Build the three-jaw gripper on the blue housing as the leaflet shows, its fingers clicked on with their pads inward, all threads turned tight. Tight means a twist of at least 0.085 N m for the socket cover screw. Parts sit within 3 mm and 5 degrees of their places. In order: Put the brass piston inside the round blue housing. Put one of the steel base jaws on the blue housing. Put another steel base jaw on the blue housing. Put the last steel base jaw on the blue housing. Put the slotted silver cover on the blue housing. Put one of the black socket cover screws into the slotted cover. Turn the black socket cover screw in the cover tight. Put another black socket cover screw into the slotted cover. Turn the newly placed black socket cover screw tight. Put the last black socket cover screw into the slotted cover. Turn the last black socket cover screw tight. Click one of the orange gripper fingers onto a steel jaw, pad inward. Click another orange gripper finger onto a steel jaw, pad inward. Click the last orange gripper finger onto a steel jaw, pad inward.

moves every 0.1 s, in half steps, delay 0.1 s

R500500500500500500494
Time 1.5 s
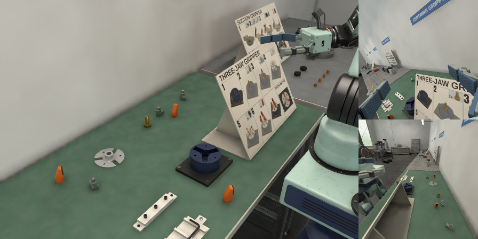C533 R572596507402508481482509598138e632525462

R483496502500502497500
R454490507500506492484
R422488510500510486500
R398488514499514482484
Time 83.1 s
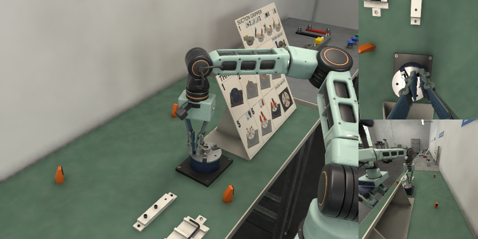C533 R513659458500600500409500542008e600593460

R503500500499614498500e501460483
R503500500500616497500
R503500500500614497500e496458480
R503500500500614497500
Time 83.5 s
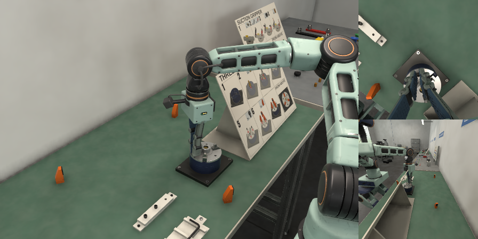C533 R513659458500600500485500599008e600583455

R503500500499614498500
R504500499502614499500e495454473
R504500499500614497500
R504500499499612498500
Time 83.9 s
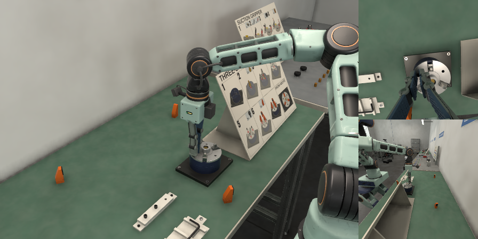C533 R513659458499600500558500582008e600575451

R504500499499614498500e484454466
R504500499500614497500
R504500499500614497500
R503502497500614497500e476458463
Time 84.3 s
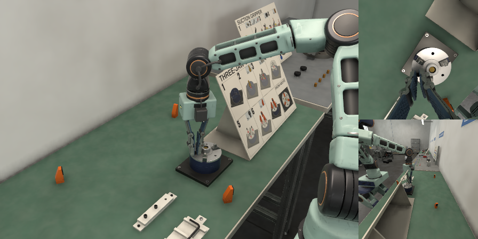C533 R513659458499600500600501509008e596565443

R503502497499614498500
R503502497499614498500
R502502499500614497500e470466459
R502502499500612497500
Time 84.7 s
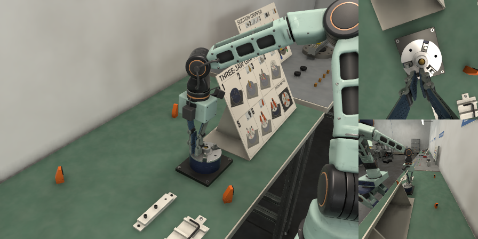C533 R513659458500600500562500422008e590554432

R502502499499612498500
R502502499499586498500
R502500499499542498500
hold
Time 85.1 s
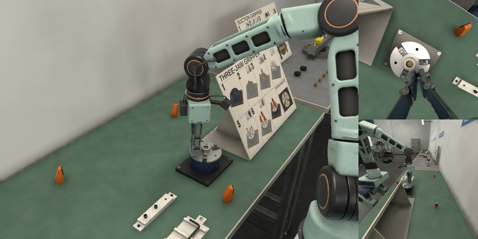C533 R513659458500600500506500400008e585550426

hold
R502500499500500500510
R502500499500500500505
R500502500
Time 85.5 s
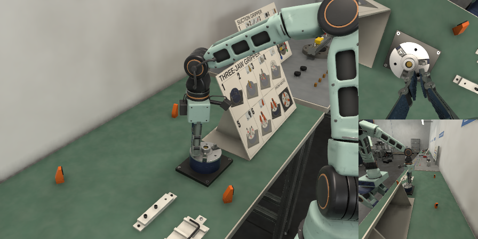C533 R513659458500600500505500400015e585549426

hold
R500498500500498500503
R500486500
R500474500500492500500
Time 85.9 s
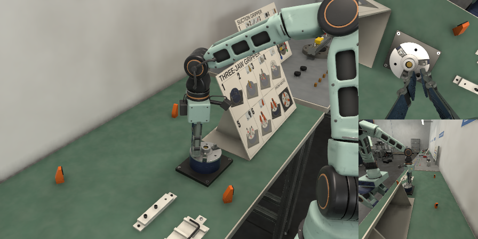C533 R513658458500600500506500400016e585549426

R500478500500452500500e518506511
R498492501500410500500e526522533
R500500503500390500500e528530542
R500500500500386500500
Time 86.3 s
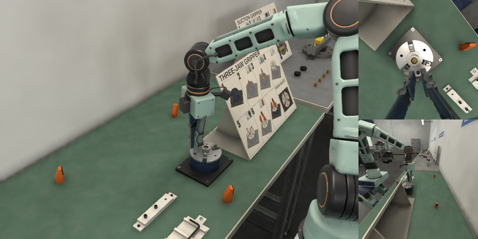C533 R513655458500600500550500414016e588551428

R500500500500388500500
R500500500500386500500e526540543
R500500500500384500500
R500500500500386500500
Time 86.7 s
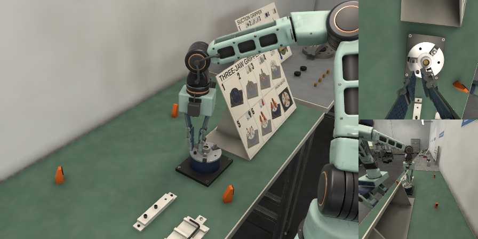C533 R513654458500600500600499494016e595561440

R500500500501388502500e520546541
R500502500500386500500
R500502500500386500500
R497500500500388500500
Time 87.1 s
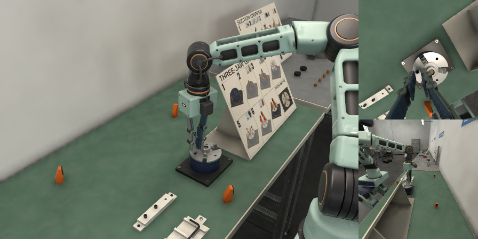C533 R513655458500600500569500572016e599571448

R500500500500386500500e509552532
R500502500500386500500
R500502500500386500500
R499500498500386500500e501546526
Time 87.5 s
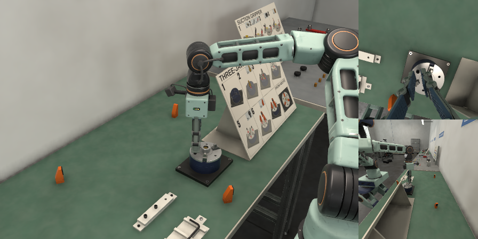C533 R513655458500600500489500599016e601581454

R499500498500386500500
R500500500500386500500
R500500500500388500500e496542520
R500500500500388500500
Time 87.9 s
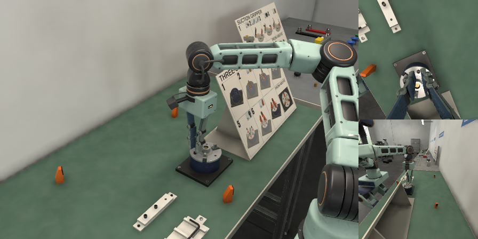C533 R513654458500600500417500556016e601591459

R500502500500386500500
R500500500500386500500e492540515
R499500498500386500500e492526509
R500504500500394500500e498504501
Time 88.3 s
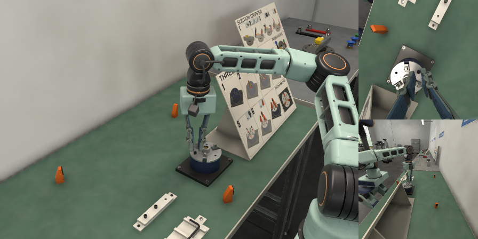C533 R513655458500600500402500482016e600598461

R502514499502434499500
R500526500
R500522500500498500500
R500508500500500500484
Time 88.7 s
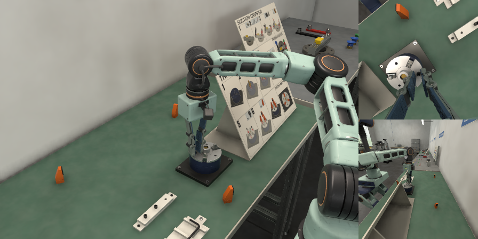C533 R513658458500600500416500445016e600600462

hold
hold
hold
hold
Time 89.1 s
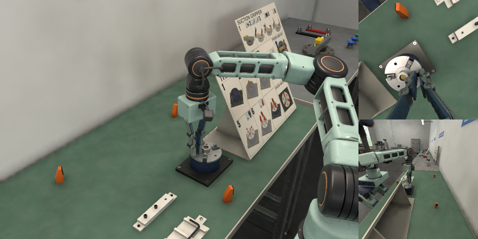C533 R513659458500600500417500445008e600600462

hold
R501500502500508500500
R501500502500550500500
R501500502500592500500
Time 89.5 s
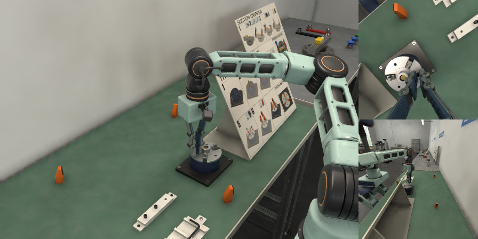C533 R513659458500600500413500451008e600600462

R501500502500612500500e505466488
R501500502500614500500
R501502502499614498500
R501502502499616498500e498460483
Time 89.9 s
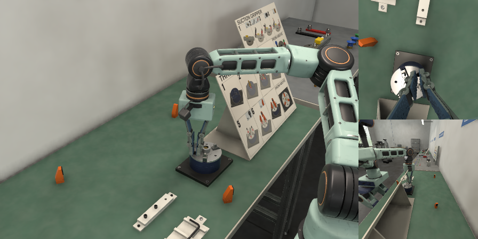C533 R513659458500600500405500532008e601592459

R503502500500614497500
R504502502502614499500e499458480
R504502502502616499500
R504502502499618498500
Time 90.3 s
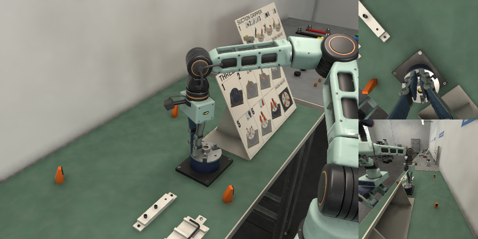C533 R513659458499600500463500593008e601583455

R504502502499616498500e492456472
R506502500500616497500
R504502499500616497500e487454469
R504502499500616497500
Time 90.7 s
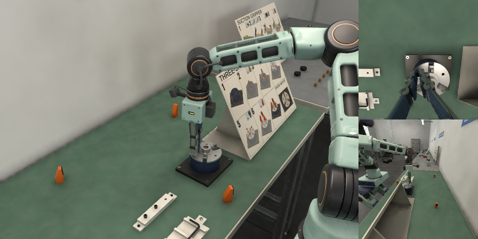C533 R513659458499600500547500588008e599573449

R504502499499616498500
R504502499497616497500e480456464
R504502499497614497500
R503502497500614497500
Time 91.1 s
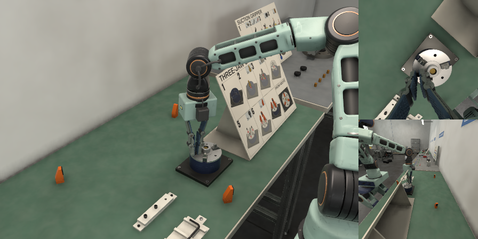C533 R513659459499600499598501520008e596563442

R503502497500616497500e473460460
R503502497500614497500
R503502497499614498500
R502502499499614498500e472472464
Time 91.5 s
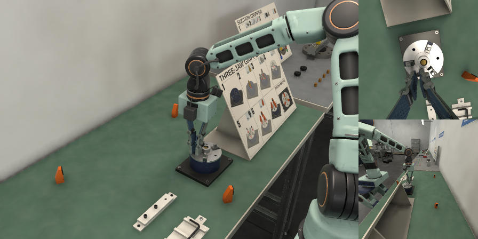C533 R513659458499600500571501430008e589552431

R502502499499614498500
R502502499499608498500
R502502499500566497500
R500502500500522497500
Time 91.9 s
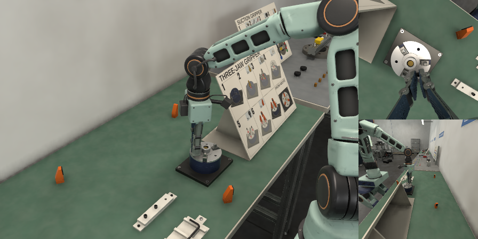C533 R513659458500600500509500400008e584548425

hold
hold
R500502500500498500510
R500502500500498500505
hold
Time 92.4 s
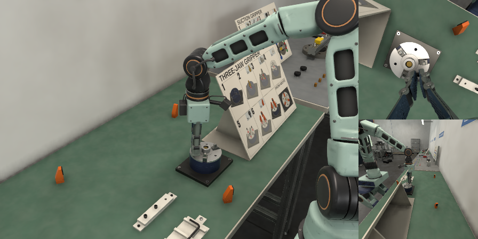C533 R513659458500600500505500400008e583548424

R500502500
R500498500500500500503
R500486500
R500474500500492500500
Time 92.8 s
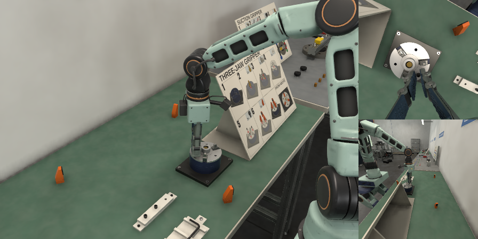C533 R513658458500600500505500400016e583548423

R500478500500450500500e519506510
R500490500500408500500e528518529
R500498503500390500500e528524536
R500500500500386500500
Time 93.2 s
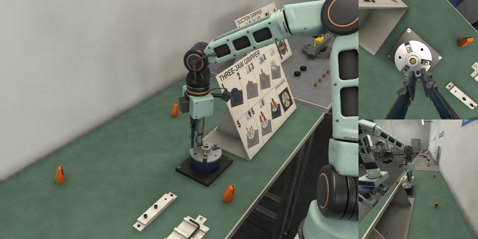C533 R513655458500600500541500409016e587549425

R500502500500386500500
R500502500500386500500
R500500500500386500500e528542547
R500500500500388500500
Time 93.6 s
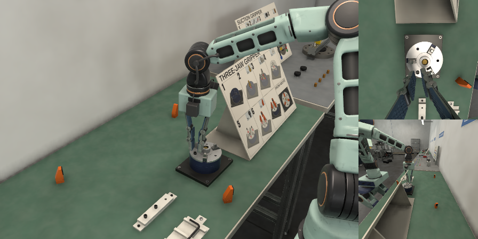C533 R513655458500600500599500484016e594558437

R500502500500388500500
R499500498500388500500
R500500500500386500500e517550541
R500500503500386500500
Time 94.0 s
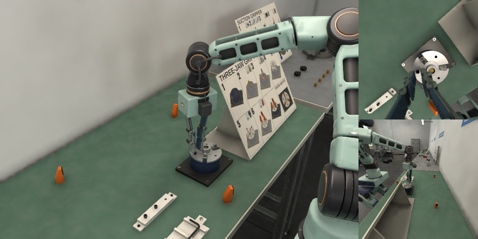C533 R513654458500600500576500564016e598568445

R498502501500386500500
R499500498500388500500
R500500497500388500500e505550530
R500500500500386500500
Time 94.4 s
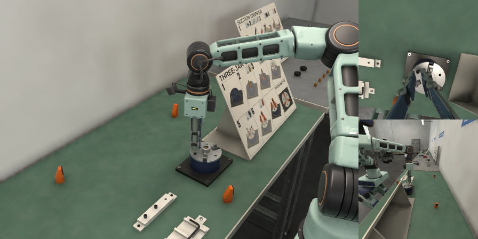C533 R513654458500600500511500599016e600575451

R500502500500386500500
R499500498500388500500
R499500498500386500500e497546524
R500502500500384500500
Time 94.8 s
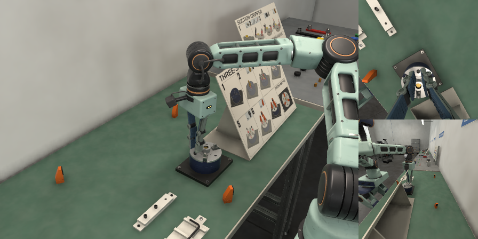C533 R513654458500600500431500572016e601585456

R502502499500386500500
R502500499502388499500e495540515
R500500500502388499500
R500504500500394500500
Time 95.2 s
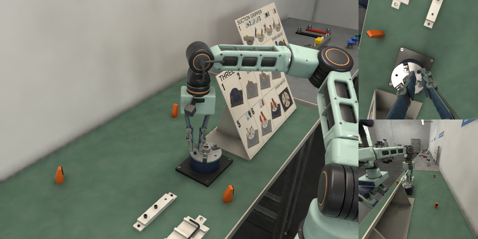C533 R513655458500600500402500482016e600597461

R500514500500436500500
R500526500500478500500
R500522500
R500508500500500500484
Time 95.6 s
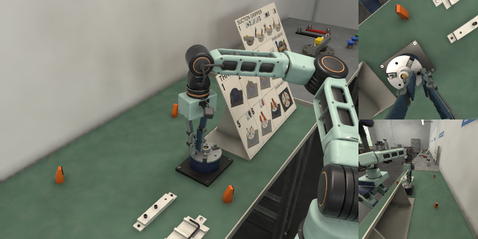C533 R513658458500600500416500445016e600600462

hold
hold
hold
hold
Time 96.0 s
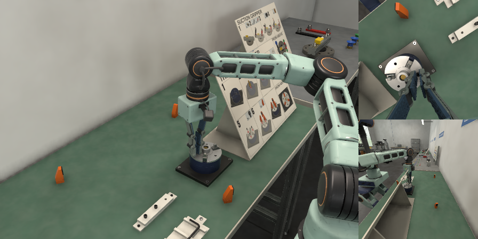C533 R513659458500600500417500445008e600601462

hold
R500500500500508500500e498504501
R500500500500548500500e500490497
R501500502499592498500
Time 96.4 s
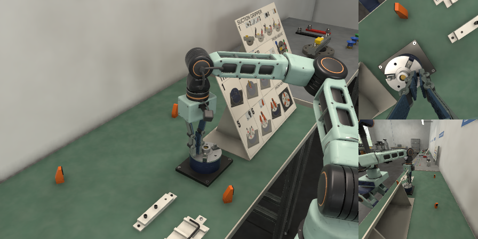C533 R513659458500600500415500447008e600601463

R501500502499610498500e504466489
R501500502500614500500
R501500502502614499500e502466487
R501500502500614497500
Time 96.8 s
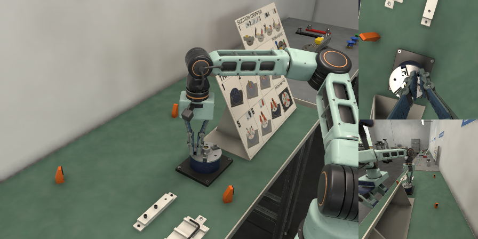C533 R513659458500600500405500532008e601593460

R501500502499612498500
R503500500500614500500e502458480
R503500500502616499500
R504500502500614497500e497458479
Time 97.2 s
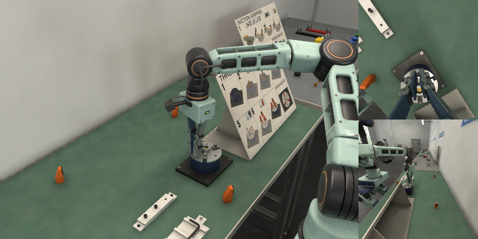C533 R513659458500600500464500593008e601583455

R504500502500612497500
R504500502500612497500
R504500499500614497500e491454471
R504500499500616497500
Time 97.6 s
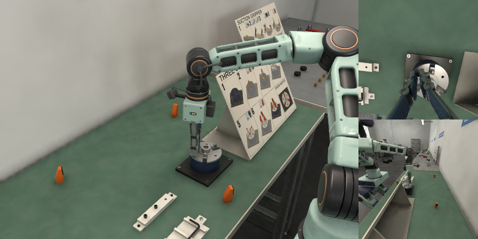C533 R513659458500600500537500593008e600576451

R504500499499612498500
R504500499499612498500e484456466
R504500499500614497500
R504500499500612497500e477456464
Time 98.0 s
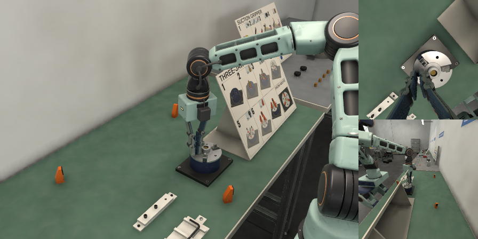C533 R513659459499600500595501531008e597566444

R504502499500614497500
R503502497499614498500
R503502497499614498500e472464461
R502500499500606497500
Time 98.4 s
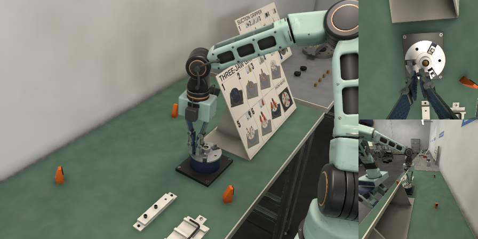C533 R513659458499600500578501438008e591555433

R502500499500564497500
R502500499499522498500
hold
hold
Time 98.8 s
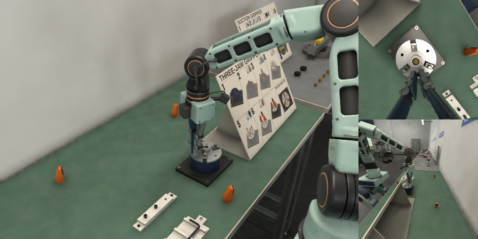C533 R513659458500600500548500412008e588552430

R502500499500520500500
R502500499500542500500
R502500499499548498500
R502500499499548498500e490494488
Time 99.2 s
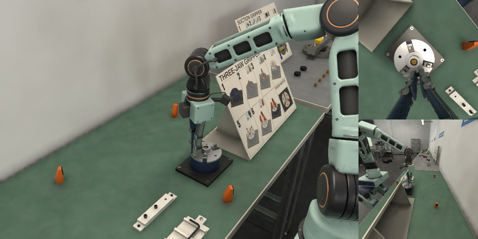C533 R513659458500600500534500406008e587551429

R502500499502550499500
R502500499502550499500
R502500499499548498500
R503502500499546498500
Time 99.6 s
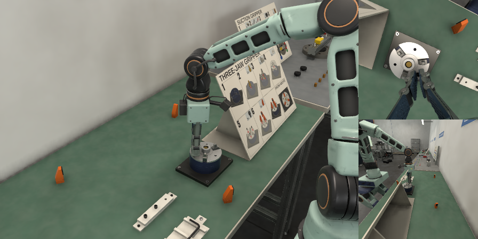C533 R513659458500600500497500400008e584549425

R502502499500534500500
R500502500500522500500e487492485
R500500500500490500500e501502504
hold
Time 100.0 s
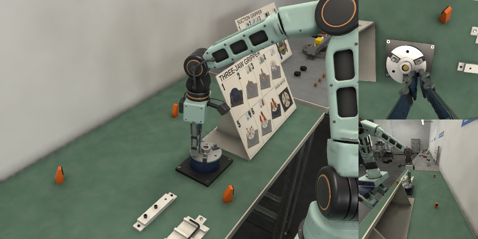C533 R513659458500600500471500404008e582547422

hold
hold
hold
R500500500500500500510
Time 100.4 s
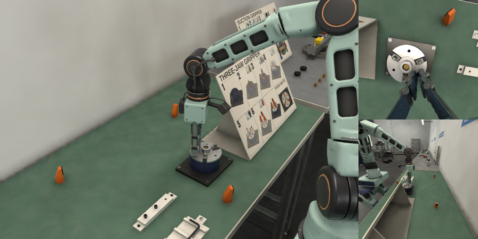C533 R513659458500600500479500402008e583548424

R500500500500500500505
hold
hold
hold
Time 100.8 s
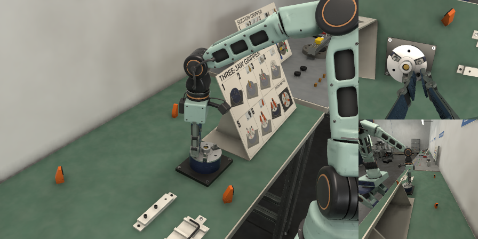C533 R513659458500600500479500402013e583548424

hold
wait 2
R500480500
R499464498500494500500
R488468484500468500500
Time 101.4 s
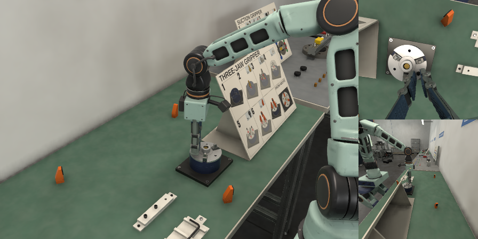C533 R513656458500600500479500402013e583547423

R478480469500438500503
R469494455500414500500e503510516
R466502445500400500504e499518530
R462508440500396500500e494524536
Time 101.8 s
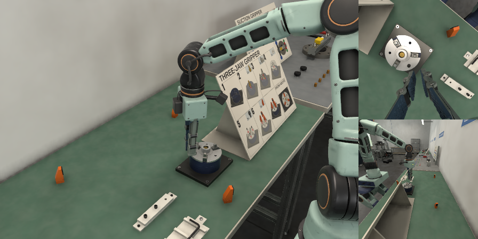C533 R508652450500600500531500405017e584547423

R462512440500396500500
R462514440500396500500
R462514443498396501504
R462516440498394501500e474540546
